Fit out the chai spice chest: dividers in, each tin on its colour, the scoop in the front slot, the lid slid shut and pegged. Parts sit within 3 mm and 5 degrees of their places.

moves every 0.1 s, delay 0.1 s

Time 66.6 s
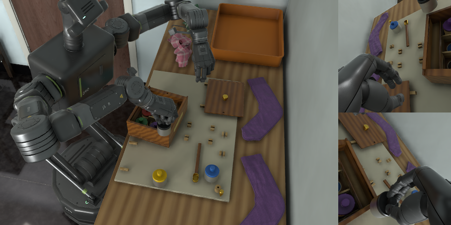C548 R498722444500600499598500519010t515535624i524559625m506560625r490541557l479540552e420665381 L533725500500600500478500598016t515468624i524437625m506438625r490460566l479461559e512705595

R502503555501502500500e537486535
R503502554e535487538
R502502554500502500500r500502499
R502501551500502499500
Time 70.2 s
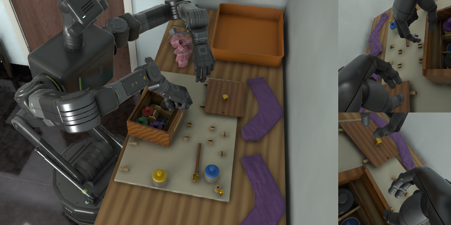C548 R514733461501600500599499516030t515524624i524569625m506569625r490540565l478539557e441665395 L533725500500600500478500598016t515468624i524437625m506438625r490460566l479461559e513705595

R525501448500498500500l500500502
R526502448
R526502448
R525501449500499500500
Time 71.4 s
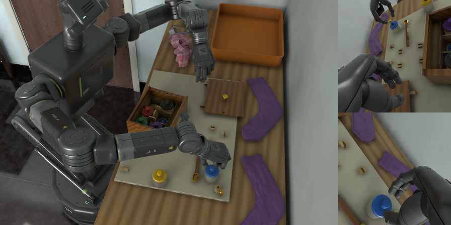C548 R540741408500600500598500521030t515524624i524569625m506569625r490540566l478539559e440687385 L533725500500600500478500598016t515468624i524437625m506438625r490460566l479461559e512705595

R498498500
hold
hold
R499507499500499500500t500502500i500498500m500498500
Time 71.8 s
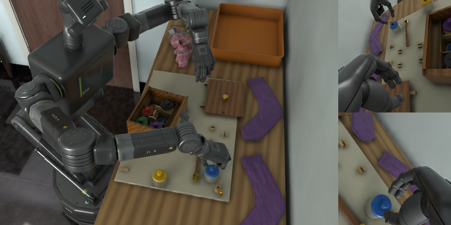C548 R540741408500600500598500521030t515524624i524569625m506569625r490540566l478539559e440686385 L533725501500600500478500598016t515468624i524437625m506438625r490460566l479461559e512705595

R499515500t500505500i500495500m500496500
R499517500
R499514500t500504500i500495500m500496500
R498507500t500504500i500495500m500496500
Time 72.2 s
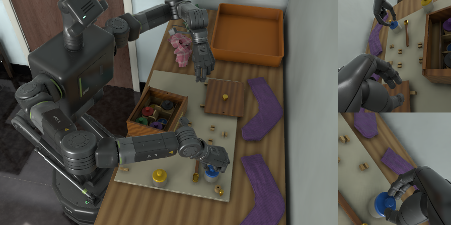C548 R540747408500600500598500521022t515529624i524564625m506565625r490540566l478539559e441689385 L533725500500600500478500598016t515468624i524437625m506438625r490460566l479461559e512705595

Ri500495500m500496500
Rt500504500i500495500m500496500
Rt500504500i500495500m500496500
Rt500504500i500499500m500496500
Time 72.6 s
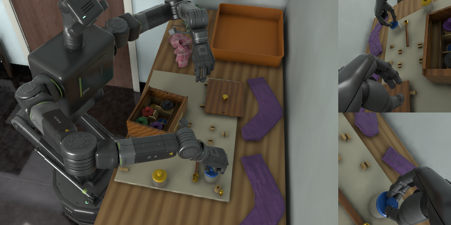C548 R540748408500600500598500521013t515532624i524559626m506561625r490540566l478539559e441690385 L533725501500600500478500598016t515468624i524437625m506438625r490460566l479461559e512705595

Rt500499500m500495500
Rt500503499i499497499m500499500
Rt500508497i499494498m500498498r500500499l501500499
R499497500t501513496i499493498m500498498r500500497l501500497
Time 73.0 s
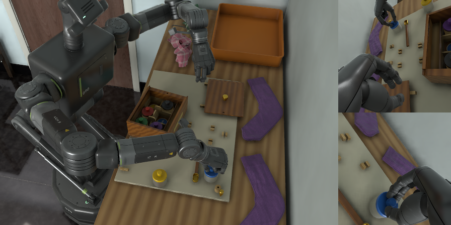C548 R540748408500600500598500521011t515532624i524558626m507559625r490540566l478539559e441690385 L533725501500600500478500598016t515468624i524437625m506438625r490460566l479461559e512705595

R499493500m499497498
R499482500t501510497m499496498r500500497e500490502
R496473503r500500497l501501498e498483502
R488469515l501501498
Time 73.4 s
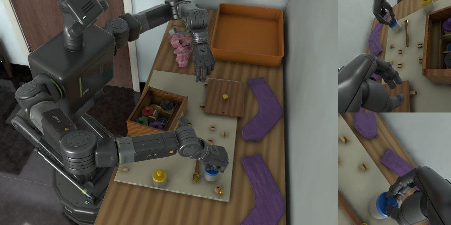C548 R540744408500600500598500521010t515534624i525558626m506559625r490540562l479539556e440689385 L533725500500600500478500598016t515468624i524437625m506438625r490460566l479461559e512705595

R478470528500501500500t502509498r500500497l500501498
R472475536
R469479540500502500500t502511497i498493498m500496499r500501497l500500498
R468482542t502512496i498492497m500495498e489475503
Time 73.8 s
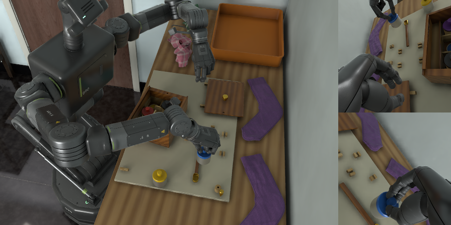C548 R531733420500600500598500520010t515534624i525558626m506559624r490540559l479540554e436679384 L532725501500600500478500598016t515468624i524437625m506438625r490460566l479461559e512705595

R468482543500501500500t502514496i498491497m500494498l500501498e492474506
R468483543500501500500r499501498e493474508
R468486542e495477509
R468482543501501500500r499501499l500501499e496477511
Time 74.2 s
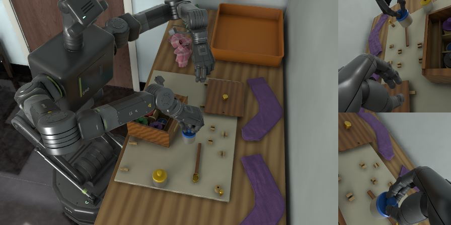C548 R519726438500600499598500518009t515534624i525558626m506558625r490541557l478541552e432669386 L533725501500600500478500598016t515468624i524437625m506438625r490460566l479461559e512705595

R467482543e498477514
R467484542500501501500
R468484543500502501500r500501499
R468492543
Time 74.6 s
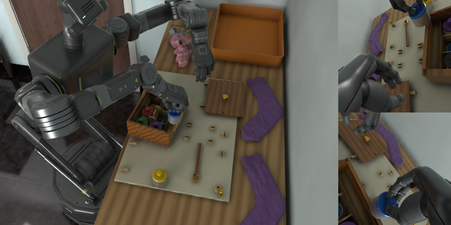C548 R505719458500600500599500516009t515534624i525558626m506558625r490542556l478542551e431656393 L533725500500600500478500598016t515468624i524437625m506438625r490460566l479461559e512705595

R469500540500501500500e506482522
R478511528500501500500e508489517
R487517516e509497511
R495514506t502511496i498492497m500496498r500501500
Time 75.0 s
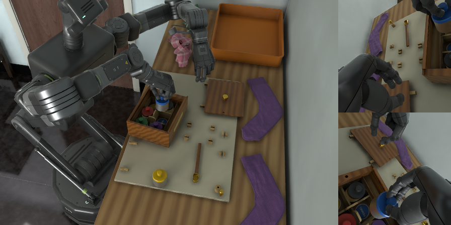C548 R496723471500600499599500515009t515534624i525558626m506558625r490543556l478542551e434652400 L533725501500600500478500598016t515468624i524437625m506438625r490460566l479461559e513705595

R498506501501500500500t502509497i498493497m500497498
hold
R498498499i498493498
Rm500497499
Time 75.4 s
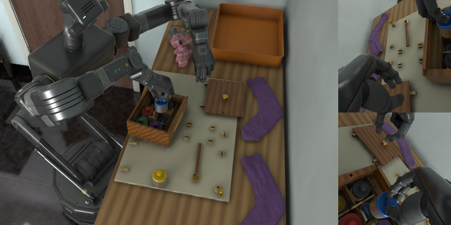C548 R496724471500600500599500515009t515534624i524558625m506558624r490543556l478542551e434652400 L533725500500600500478500598016t515468624i524437625m506438625r490460566l479461559e513705595

R499507499
R500522499501501499500
R500536499502501498500
R499542500e519520501
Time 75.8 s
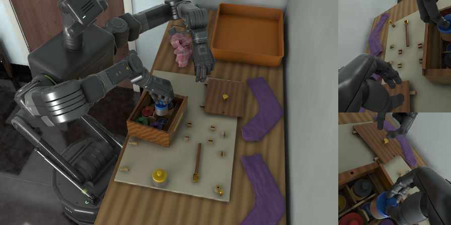C548 R496730471501600501599499514010t515534624i524558626m506558625r490543556l478542551e436654400 L533725501500600500478500598016t515468624i524437625m506438625r490460566l479461559e513705595

R498539500
R498529500
R498516500
R499506499
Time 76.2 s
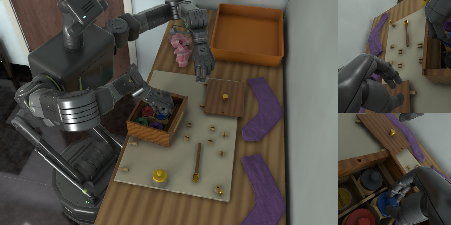C548 R496745471501600502599498514010t515534624i524558626m506558625r490543556l478542551e443662400 L533725501500600500478500598016t515468624i524437625m506438625r490460566l479461559e513705595

hold
R499499500
hold
Rt501508498i498495498 L499499500
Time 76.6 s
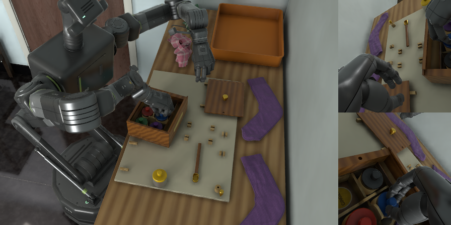C548 R496745471502600502599498514010t515534624i524558626m506558625r490543556l478542551e444664400 L533725501500600500478500598016t515468624i524437625m506438625r490460566l479461559e512705595

R499500500t500503499i499498499m500499499
Rt500499500i500501500m500501500
Rt500499500m500502500
Rt501498500i500502500m500502500
Rt501498500i500503500m500503500
R499497500t501494500i500508500m500506500r500499501l500499501
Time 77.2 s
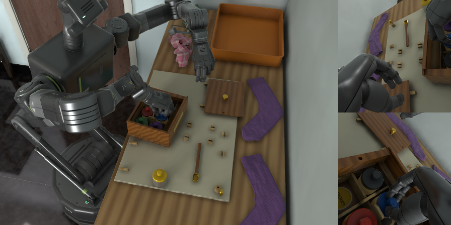C548 R496746471502600502599498514014t515531624i524559626m506560625r490543556l478542551e444664400 L533725501500600500478500598016t515468624i524437625m506438625r490460566l479461559e512705595

R499486500t500491500i500510500m500508501r500499502l500500503
R499473497t500493500r500498506l500499504
R498467486500499500500t500497500r500499504l501498506e476480492
R498470472i500501500r500499507
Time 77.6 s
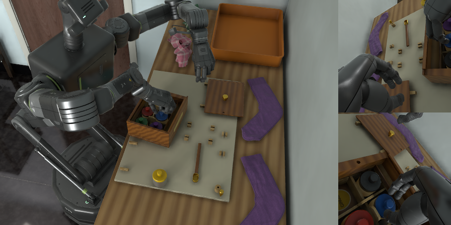C548 R496739470502600502599498514031t515523624i524569626m506568625r490541560l478541554e439659398 L533725501500600500478500598016t515468624i524437625m506438625r490460566l479461559e512705595

R498481458499499500500t500501500m500501500r500499505l500499502
R498494449499498501500r500499503l500500502
R498500445r500500502
R498502445500499500500r500500501e464515471
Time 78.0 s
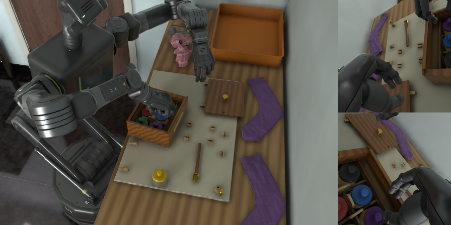C548 R495733453501600501599499516031t515524624i524570626m506569625r490540565l478540558e424660386 L533725500500600500478500598016t515468624i524437625m506438625r490460566l479461559e512705595

R497502446500499500500e463513475
R497502447499498500500l501499501e466514479
R498502446e468517481
R498503446499498500500e469519482
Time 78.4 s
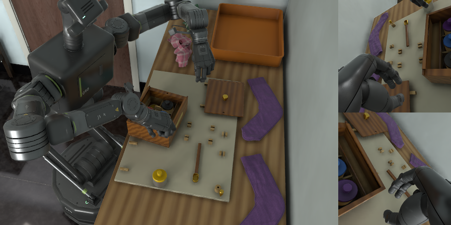C548 R495734430501600501598499518031t515524624i524570626m506569625r490540566l479539560e409667376 L533725501500600500478500598016t515468624i524437625m506438625r490460566l479461559e512705595

R498506446e473520485
R498508448499499500500e477519488
R498513459499499501500e485517491
R498515474499498500500e494513495
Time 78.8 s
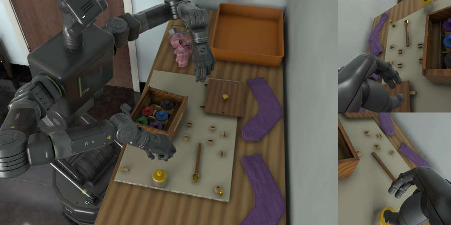C548 R494737411501600500598499519031t515524624i524570626m506569625r490540566l479539560e401673372 L533725500500600500478500598016t515468624i524437625m506438625r490460566l479461559e512705595

R499510488
hold
R499499500
hold
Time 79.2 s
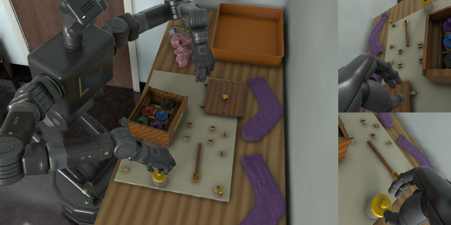C548 R494741404500600500598500521031t515524624i524570626m506569625r490540566l479539560e398676371 L532725500500600500478500598016t515468624i524437625m506438625r490460566l479461559e512705595

hold
R500507500500500501500t500505500i500493500m500495500
R500515501
R499518501i500493500m500495500
R499514500t500504500i500493500m500495500
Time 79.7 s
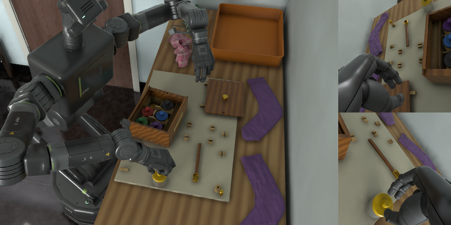C548 R494745404499600500598501521021t515528624i524564626m506565625r490540566l479539560e400678370 L533725500500600500478500598016t515468624i524437625m506438625r490460566l479461559e512705595

R499507500t500504500i500493500m500495500
R499502500t500504500i500493499m500495500
Rt500504500i499498499m500495500
Rt500499500m500495500
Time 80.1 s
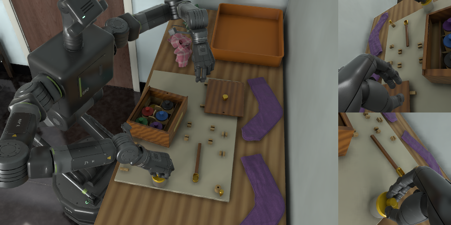C548 R494748404499600500598501521013t515531624i524558626m506560626r490540566l479539560e401679370 L532725500500600500478500598016t515468624i524437625m506438625r490460566l479461559e512705595

Rt500501500i499498500m500499500
Rt500506498i499495499m500498498r500500499l500500499
Rt501512496i499493498m500497497r500500497l500500497
Rt501512497m500496498l501500497
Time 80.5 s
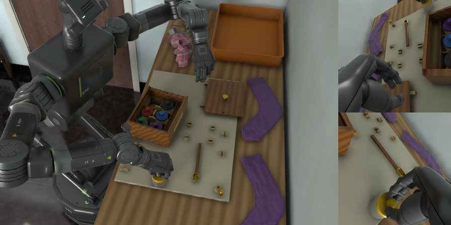C548 R494748404499600500598501521012t515531625i524557626m506558626r490540566l479539560e401679370 L533725501500600500478500598016t515468624i524437625m506438625r490460566l479461559e512705595

R499496500m500495498r500500497
R499491500i499494498r500500497l501501497
R499481500
R499470501t501511497r500500497e496489503
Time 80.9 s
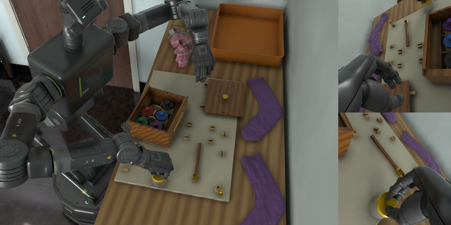C548 R494747404499600500598501521010t515533624i524557626m506558625r490540562l479539556e400679370 L533725500500600500478500598016t515468624i524437625m506438625r490460566l479461559e512705595

R499457504501499500500i498493498r500500497l500500498e495483505
R498449510t501512497m500494498l500500498
R497453524501498500500r500501497l500500498
R496464538t502512496l500501498
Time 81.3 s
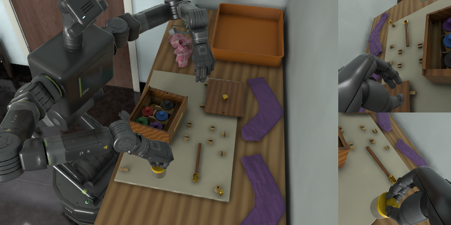C548 R494729407500600500598500522010t514533624i524556626m506558625r490540559l479540553e398671372 L532725500500600500478500598016t515468624i524437625m506438625r490460566l479461559e512705595

R495479550501498500500t502513496m499494497e514478512
R494491555r499501499e519477515
R494498556501499501500l500501499e523477517
R494501557501498501500e526478519
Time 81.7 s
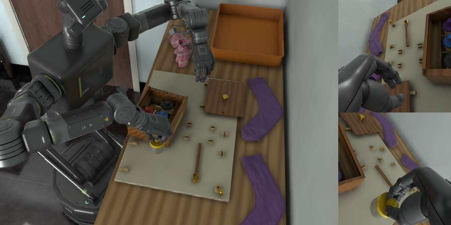C548 R492721424500600501597500524009t515533624i524557626m506558625r490541557l479541552e403664376 L533725501500600500478500598016t515468624i524437625m506438625r490460566l479461559e512705595

R494501558t502513496i498492497r500502499
R494502556t502514496
R494501557501498500500
R494501556m500494497e530480532
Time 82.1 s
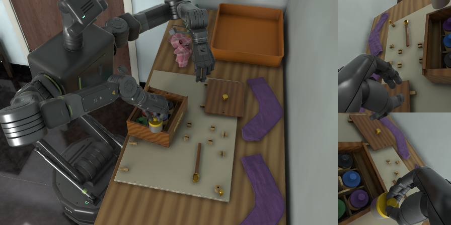C548 R491722451498600502597501526009t515533624i524556626m506558625r490543556l478542551e418653388 L533725501500600500478500598016t515468624i524437625m506438625r490460566l479461559e512705595

R493501557501498500500e530480536
R494501556501498500500e529482538
R494501556502498500500e529486540
R494500553502498500500e526489540
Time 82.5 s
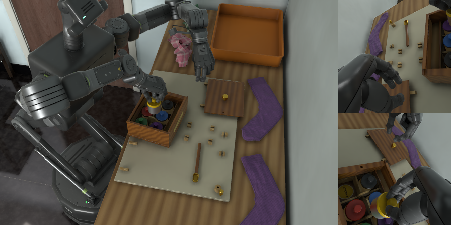C548 R489723472498600502596501529009t515533624i524556626m506558625r490543556l478542551e427647400 L533725501500600500478500598016t515468624i524437625m506438625r490460566l479461559e512705595

R495500542
R496500528
R497499513
R498499503
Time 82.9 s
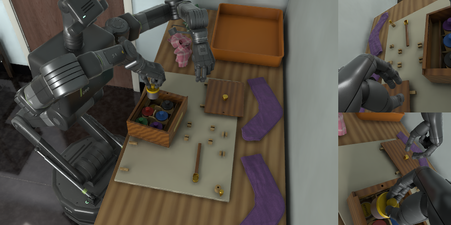C548 R488724490498600504595501531009t515533624i524556626m506558625r490543556l478542551e436643413 L533725501500600500478500598016t515468624i524437625m506438625r490460566l479461559e513705595

hold
hold
hold
R500509500502499500500
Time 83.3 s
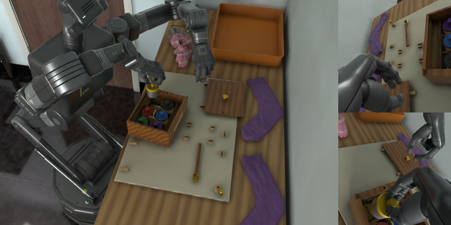C548 R487724490498600504595501531009t515533624i524556626m506558625r490543556l478542551e436643414 L533725500500600500478500598016t515468624i524437625m506438625r490460566l479461559e513705595

R500520500503499501500
R500530500
R499534500501500500500e518513506
R498534501
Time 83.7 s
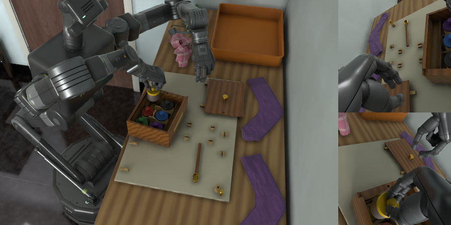C548 R488733491497600507595501531009t515533624i524556626m506558625r490543556l478542551e442648414 L533725501500600500478500598016t515468624i524437625m506438625r490460566l479461559e513705595

R498530501
R499522500
R499514499
hold
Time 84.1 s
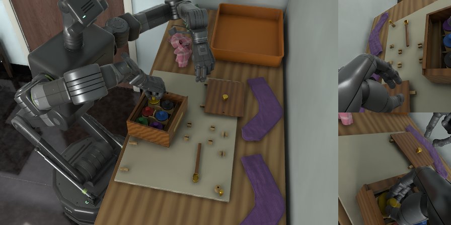C548 R488744491497600507595501531009t515533624i524556626m506558625r490543556l478542551e447654415 L533725501500600500478500598016t515468624i524437625m506438625r490460566l479461559e513705595

R498501500
hold
hold
hold
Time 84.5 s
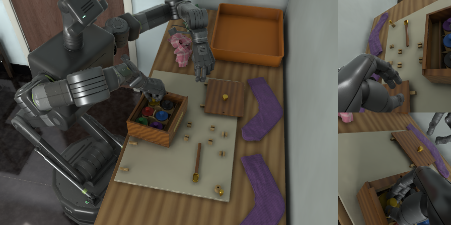C548 R488746491497600507595501531009t515533624i524556626m506557625r490543556l478542551e448655415 L533725501500600500478500598016t515468624i524437625m506438625r490460566l479461559e513705595

R499500499t500507498i499496498m500497499 Lt500506500i500495500m500494500
Rt499500500i500499500m500499500 Li500494500
Rt500499500i500501500m500501500
Rt500498500i500502500m500502500
Rt500498500i500502500m500503500 Lt500501500
